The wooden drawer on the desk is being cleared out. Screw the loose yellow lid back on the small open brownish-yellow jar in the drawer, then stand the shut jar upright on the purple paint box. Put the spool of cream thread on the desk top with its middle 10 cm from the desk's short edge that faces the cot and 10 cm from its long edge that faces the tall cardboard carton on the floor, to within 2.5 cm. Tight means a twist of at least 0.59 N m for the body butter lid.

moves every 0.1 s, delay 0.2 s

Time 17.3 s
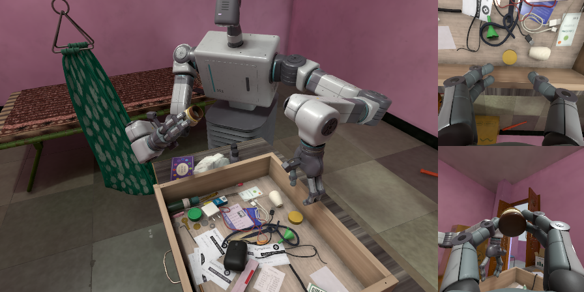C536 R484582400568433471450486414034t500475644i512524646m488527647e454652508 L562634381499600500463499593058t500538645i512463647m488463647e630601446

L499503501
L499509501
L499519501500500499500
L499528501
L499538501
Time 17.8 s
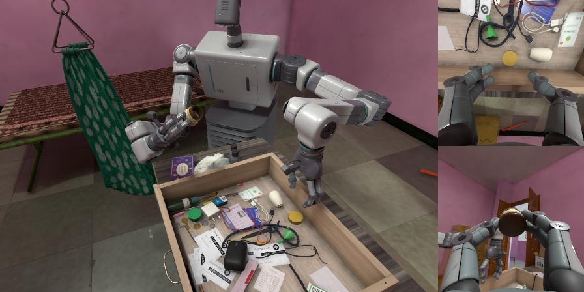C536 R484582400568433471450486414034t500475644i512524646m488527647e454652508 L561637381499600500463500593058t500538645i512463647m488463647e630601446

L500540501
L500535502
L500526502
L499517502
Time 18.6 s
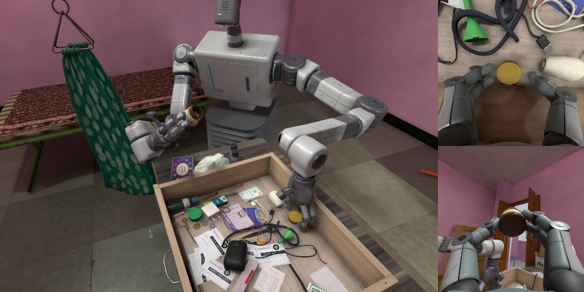C536 R484582400568433471450486414034t500475644i512524646m488527647e454652508 L561660381500600500463500593058t500538645i512463647m488463647e631608448

hold
L500499501
L500501501
Ri500478492m500474491 L499502501
L499503502
L499503502
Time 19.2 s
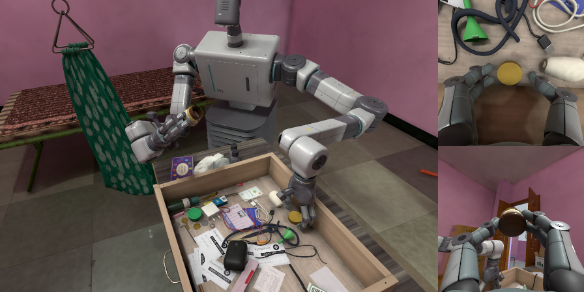C536 R484582400568433471450486414034t500475644i512524646m488527647e454652508 L561660381500600500463500593058t500538645i512463647m488463647e631608448

L500498502
hold
hold
hold
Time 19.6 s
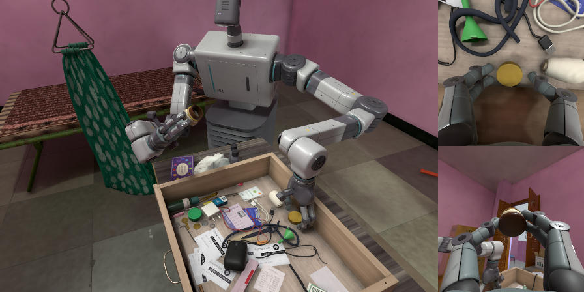C536 R484582400568433471450486414034t500475644i512524646m488527647e454652508 L561661381500600500463500593058t500538645i512463647m488463647e631609448

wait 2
Lm500501500
Lt500497500i500503500m500503500
L499497501t500492500i500508500m500509500
Lt500488500i500512500m500512500
Lt500488500i500512500m500513500
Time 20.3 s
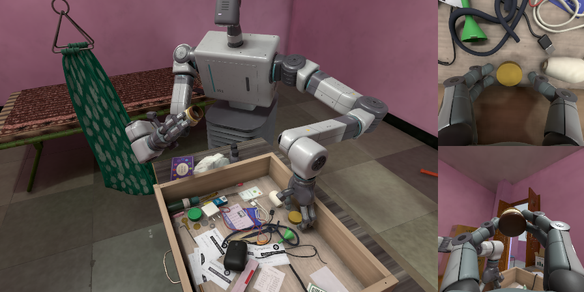C536 R484582400568433471450486414034t500475644i512524646m488527647e454652508 L561661381500600500463500593057t500537645i512464647m488463647e631609448

Lt500488500i500512500m500513500
Lt500493498i500505499m500505498
Lt500477491i500516494m500517494
Lt500464482i500527489m500528488
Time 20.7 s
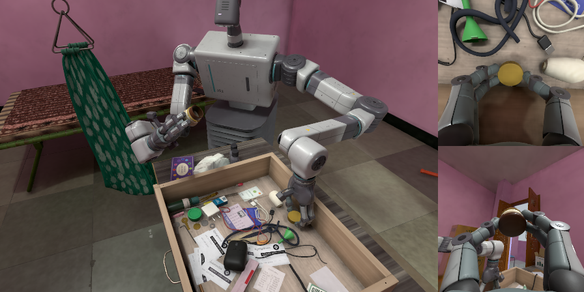C536 R484582400568433471450486414034t500475644i512524646m488527647e454652508 L561661381500600500463500593038t500528646i512473647m488474648e631609448

L500499501t500461479i500531487m500531487
Lt500461479i500533487m500533486
Lt500463481i500531487m500531487
Lt500469486i500527490m500526490
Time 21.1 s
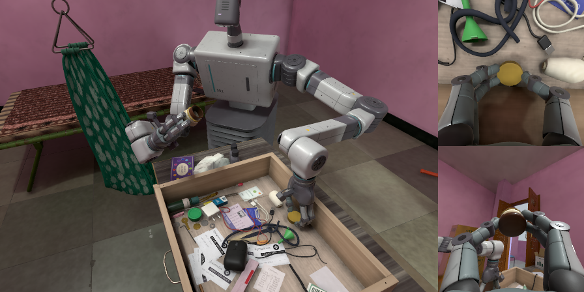C536 R484582400568433471450486414034t500475644i512524646m488527647e454652508 L561661381500600500463500593034t500526645i512474647m488474647e631609448

Lt500472488i500525492m500524492
L500497502
Rt500526490m500474490 L500493502
L500487501
L499474501
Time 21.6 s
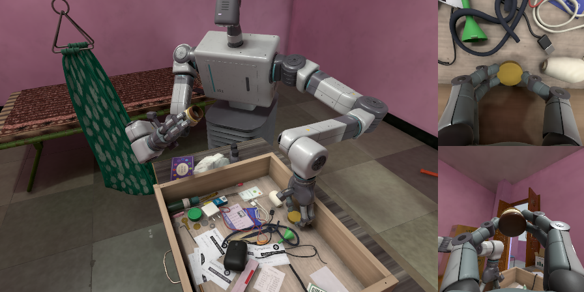C536 R484582400568433471450486414034t500475644i512524646m488527647e454652508 L561660381500600500463500593035t500526645i512473647m488474647e631609448

L498460501
L495445501500499501500
L492437502501498502500
L485436504502495505500e484484487
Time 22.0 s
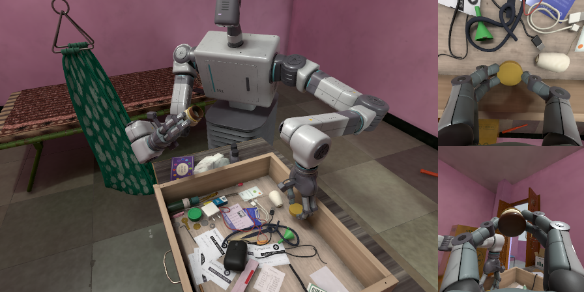C536 R484582400568433471450486414034t500474645i512524646m488526646e454652508 L561649381500600500463500593035t500526645i512473647m488474647e631607447

L475438505504493509500e483477487
L465441508506490512500e480477486
L458443510507487515500e478477486
L454446511509486516500e477479487
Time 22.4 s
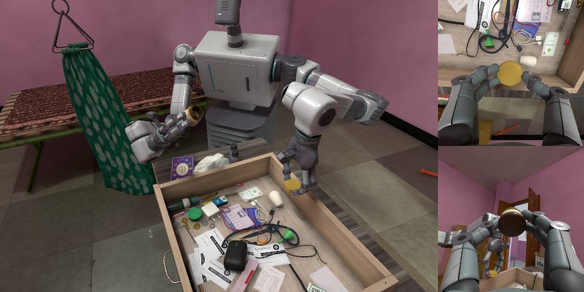C536 R484582400568433471450486414034t500474645i512524646m488526646e454652508 L553624382491599504456493589035t500526645i512473647m488474647e626600443

L452445510510486517500e475481488
L452446511511486517500e473485488
L453448511512487516500
L454449511512488515500t500468485i500528489m500527490
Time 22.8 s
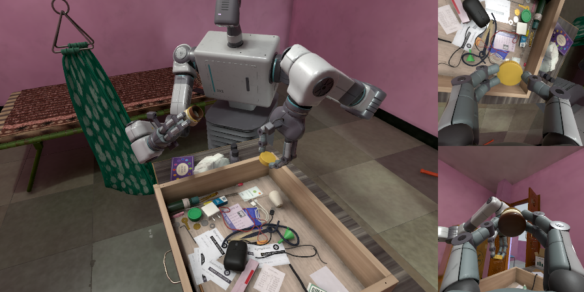C536 R484582400568433471450486414034t500474645i512524646m488526646e454652508 L534602386467594512444470577035t500526645i512473647m488474647e618590438

L452448511513488515500t500472488i500525491m500524492
L454452511513489515500t500470487i500527490m500525491
L456459511512490513500
L462469510510492510500t500466484i500530488m500528489
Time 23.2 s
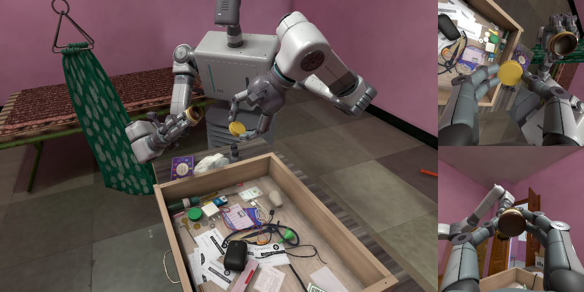C536 R484582400568433471450486414034t500474645i512524646m488526646e454652508 L514581390446581521440445559035t500526645i512473647m488474647e607585435

L468478509508494508500t500467484i500529488e483495497
L478489507505497506500t500472489i500525491m500524492
L487495505503498503500
L494498503t500472488
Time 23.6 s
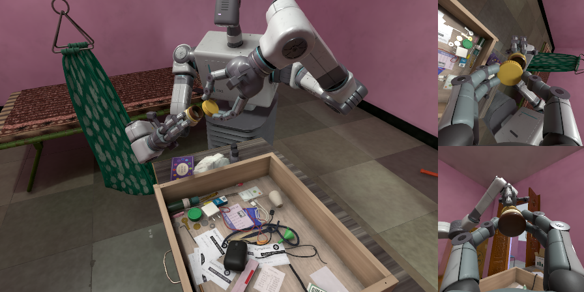C536 R484582400568433471450486414034t500474645i512524646m488526646e454652508 L499570394433570525443431545035t500526645i512473647m488474647e599582433

hold
hold
hold
L499500503
L498502504
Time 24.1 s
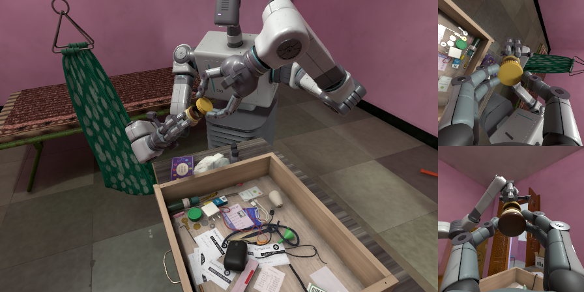C536 R484582400568433471450486414034t500474645i512524646m488526646e454652508 L497569394432569525444429543035t500526645i512473647m488474647e597582432

L498503504
L497503504
L496502504
L495502504
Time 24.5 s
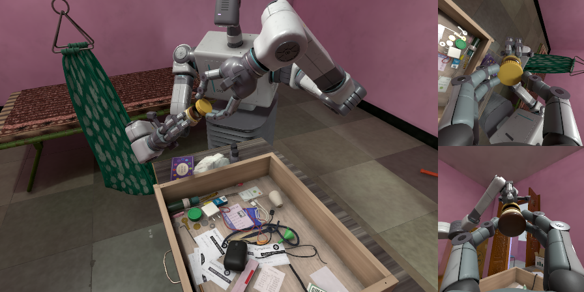C536 R484582400568433471450486414034t500474645i512524646m488526646e454652508 L496571395432569525444429543035t500526645i512473647m488474647e598583432

L495503503
L495503503
L495503503
L495502504
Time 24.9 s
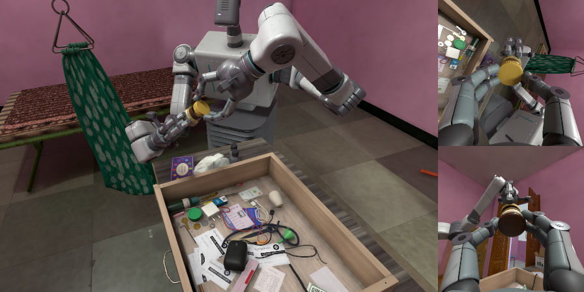C536 R484582400568433471450486414034t500474645i512524646m488526646e454652508 L494572396432569525444429543035t500526645i512473647m488474647e598584432

L495503504
L496502504
L495503503
L495503503t500468486i500528489m500526490
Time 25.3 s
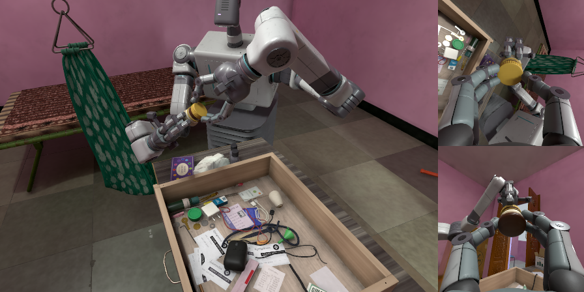C536 R484582400568433471450486414034t500474645i512524646m488526646e454652508 L493574396432569525444429543035t500526645i512473647m488475647e597585432

R500498502t500529488i500478492m500474490 L500498502t500465483i500531487m500529488
Rt500531487i500477492m500472489 Lt500463481i500532486m500531487
hold
hold
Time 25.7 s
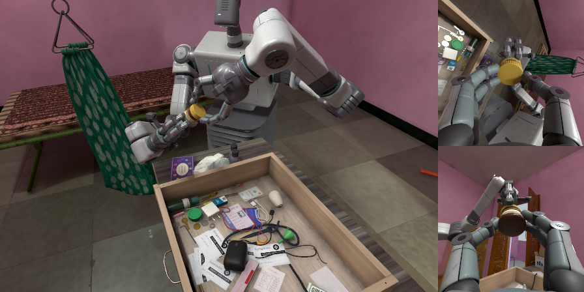C536 R484582400568433471450486414033t500474645i512523646m488526646e454652508 L492574397432569525444429543034t500526645i512474647m488475647e597585432

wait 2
Lt500465483i500531487m500529488
L500498501t500470487i500527490m500525491
L500498500t500472489i500525491m500523492
hold
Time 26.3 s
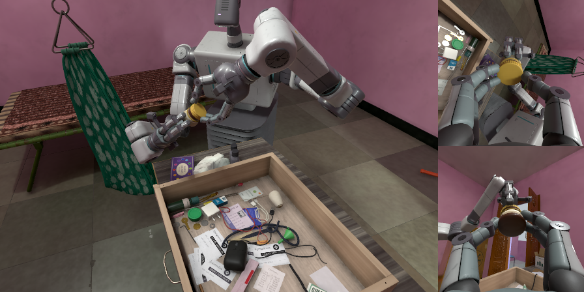C536 R484582400568433471450486414033t500474645i512523646m488526646e454652508 L492574397432569525444429543034t500526645i512474647m488475647e597585432

hold
L498499502
L497500502
L497501503
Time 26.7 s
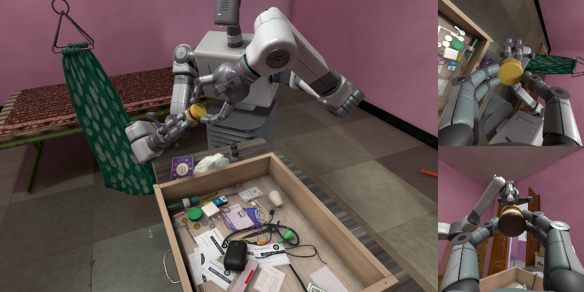C536 R484582400568433471450486414033t500474645i512523646m488526646e454652508 L492574396432569525444429543035t500526645i512474647m488475647e597585432

L497501503
L497501503
L497501503
Rt500532485i500476490m500470488 L496502503t500469487i500526490m500524492
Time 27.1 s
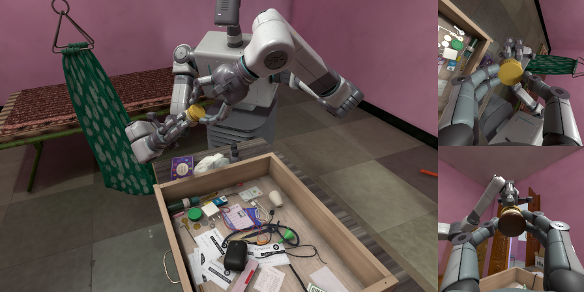C536 R484582400568433471450486414033t500474645i512523646m488526646e454652508 L492575397432569525444429543035t500526645i512474647m488475646e597585432

Rt500536482i500473489m500468486 L496502503t500466484i500529488m500527490
R500498502t500537481i500471488m500466486 L500498502t500463481i500532486m500530488
hold
hold
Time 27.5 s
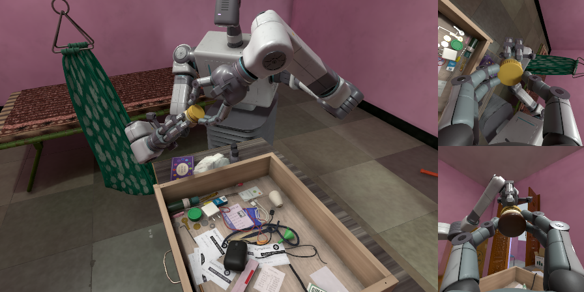C536 R483582400568433471450486415033t500475645i512523646m488526646e453652508 L491575397432569525444429543034t500526645i512474646m488475646e596586432

hold
hold
L499498501
R500498502502498499500 L499498501497503502500t500467485i500529489m500526491
R500498502508493497500 L499498501490509505500t500472488i500525491m500522492
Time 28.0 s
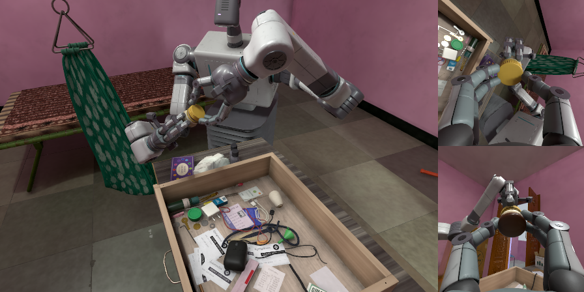C536 R483582400568433471450486414033t500475645i512523646m488526646e454652508 L491575397432569525444429543034t500526645i512474646m488475646e596585432

R500498501514486494500 L500499502482517507500t500470487i500526490m500524492
R500498501520480492500 L500499502474524510500t500466484i500529488m500527490
R499498501525475490500 L500499502469530512500t500463481i500532486m500529488
R499498501530472489500 L499499502464534514500t500461479i500534485m500531487
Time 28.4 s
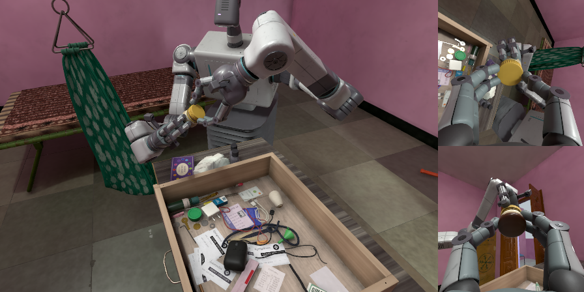C536 R484582400569433471462501408033t500475645i512523646m488526646e452652508 L491575397432569524457435563034t500526645i512474646m488475646e596587432

R499498501532470488500 L500499502461537515500t500465483i500531488m500528490
R499498501533468487500 L500500502459539516500t500470487i500526490m500523492e496509499
R500498500533468487500 L500500501459538516500t500468486i500528489m500525491
R500498500532470488500e481489497 L500499500461537515500t500465483i500531487m500529489
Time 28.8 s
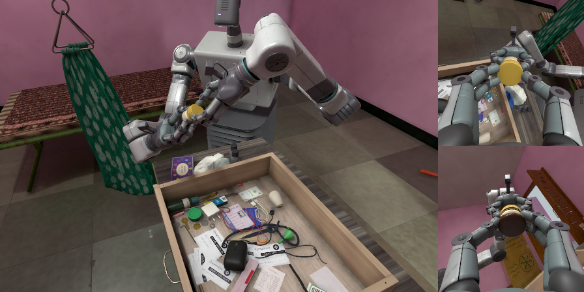C536 R483582399570435471503543410033t500475644i512523646m488526646e446651508 L491576397430567524507473596034t500526645i512474647m488475646e595591431

R500499501528473489500 L499499501465533513500t500462480i500534485m500531487
R500499502526476490500 L498498501468530512500
R500499502522479492500 L499499501472525511500
R501498502518483494500 L500498501477521509500
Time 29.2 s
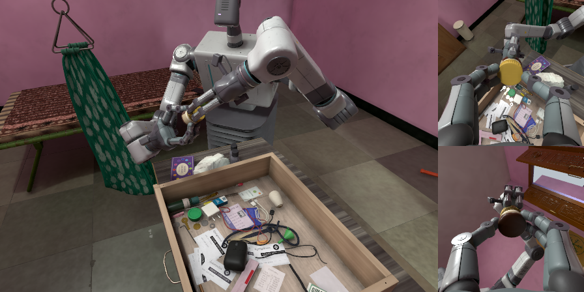C536 R483582399571435472544571445033t500475644i512523646m488526646e439647508 L491576397429565525554528580034t500525645i512474647m488475646e594594431

R501498501514487495500e500496497 L500498501482516507500
R501499502510491496500 L499498501487512505500
R500499502507493497500e505500497 L499498501491508504500
R500499502507494497500 L499498501492507504500
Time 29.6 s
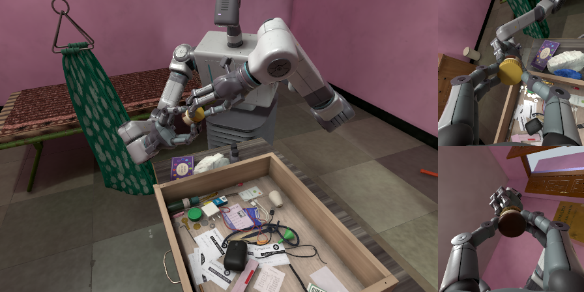C536 R483582399572436473559577475033t500475644i512523646m488526646e436646508 L492576396428565526567555550034t500525645i512474647m488475646e593596431

R500499501507494497500 L499498501492507503500
R500498502506494498500 L499498502491508503500
R500498502506493498500 L499497502491508503500
R500499502507494497500 L499498502492507504500
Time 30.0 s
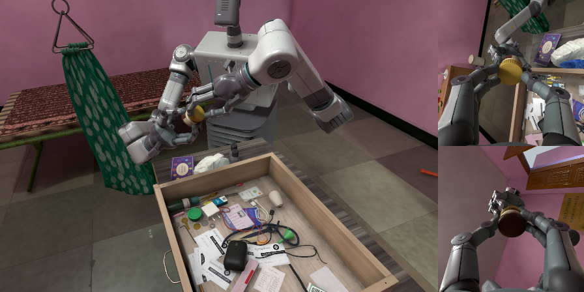C536 R483582398572436473564576488033t500475644i512523646m488526646e437646508 L491576396428564526569563536034t500525645i512474647m488475646e592597431

R500499501507494497500e505499498 L499498501492507504500
R501499502507493497500 L499498501491508503500
R501498502507493498500e506499497 L500498501491508503500
R501499502505495498500 L499498502494506502500
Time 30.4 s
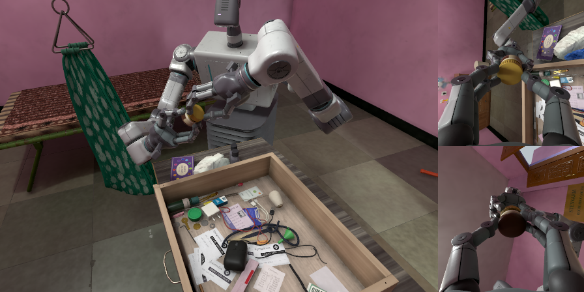C536 R483582398572436473567574500032t500475644i512522646m488526646e436646507 L491576396428564526569569521034t500525645i512473646m488475646e591598431

R500499502504496499500 L499498502495504502500
R500498502503497499500 L499498502496503502500
R500498502504497499500 L499498502496504502500
R500498502500500500500 L500498502500500500500
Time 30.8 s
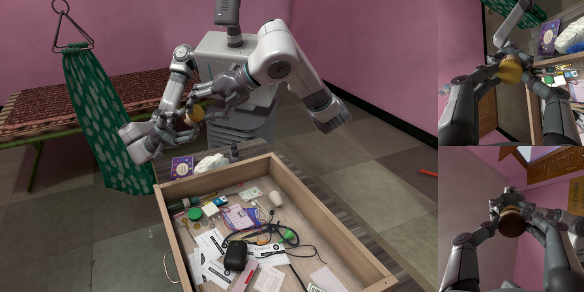C536 R484582398572436474568573508032t500475644i512522646m488526646e438646507 L491576396428564527568572512034t500526645i512473646m488476646e591598431

hold
hold
hold
hold
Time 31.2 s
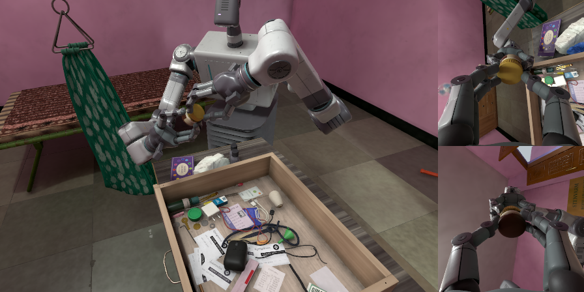C536 R484582399572435474568573506032t500475644i512522646m488526646e438646507 L491576396428564527568572513034t500525645i512473646m488476646e591598431

Rt500531487i500478492m500472489
Rt500512496i500491497m500489497
Rt500499500i500501500m500500501
Rt500499500m500501500
Rt500499500i500502500m500501500
Rt500499500i500502500m500502500
Rt500496500i500506500m500504500
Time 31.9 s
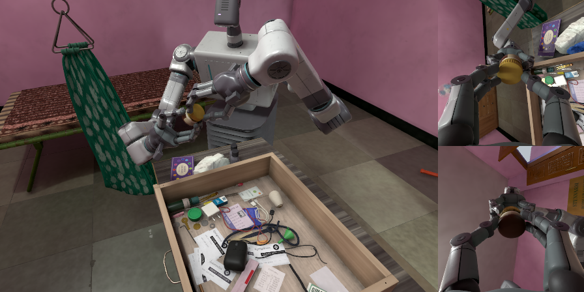C536 R484582398572436474568573507037t500472645i512524646m488528647e438646507 L491576396428564527568572513034t500525645i512473646m488476646e591598431

Rt500490500i500512500m500508500
Rm500506500
Rt500495501i500506500
hold
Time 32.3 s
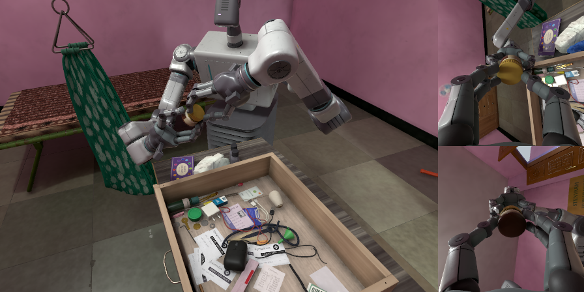C536 R484582399572436474568573508046t500468645i512530646m488532647e438646507 L491576396428564527568572512034t500525645i512473647m488476646e591598431

L501497501
R499499502 L502496501
R496501503 L505494500
R492505505 L507492499
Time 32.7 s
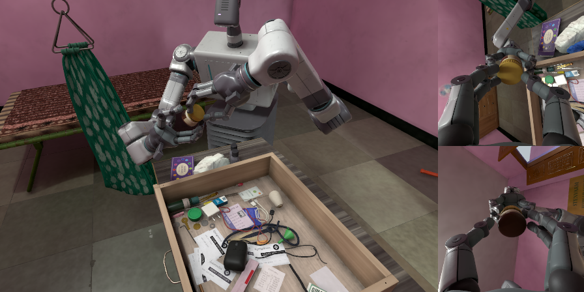C536 R484582399572436474568573508056t500463646i512536646m488536647e438646507 L492576396428564527568572512034t500525645i512473647m488476646e591598431

R484511507499501500500 L509490499499500500500
R477515509498502499500 L508491501497502499500
R467516509495505498500 L503499506492506498500
R458514509492509497500 L496510513487510496500
